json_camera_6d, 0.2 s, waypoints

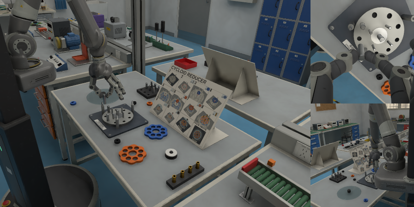R -264 -50 1241, 4 87 49, 100 0 -7, 8, tips 0 -18 175, 30 95 176, 0 14 178, -30 95 176. Base. Camera 722, 2 -87 -48
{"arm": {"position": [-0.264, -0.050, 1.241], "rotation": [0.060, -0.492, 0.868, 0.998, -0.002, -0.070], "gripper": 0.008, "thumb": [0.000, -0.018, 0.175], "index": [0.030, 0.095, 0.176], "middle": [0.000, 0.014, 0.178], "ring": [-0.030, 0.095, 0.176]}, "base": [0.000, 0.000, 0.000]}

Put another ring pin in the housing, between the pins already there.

{"arm": {"position": [-0.266, -0.027, 1.249], "rotation": [0.058, -0.488, 0.871, 0.998, 0.000, -0.067], "gripper": 0.000, "thumb": [0.000, -0.006, 0.171], "index": [0.030, 0.095, 0.176], "middle": [0.000, -0.003, 0.170], "ring": [-0.030, 0.095, 0.176]}, "base": [0.000, 0.000, 0.000]}
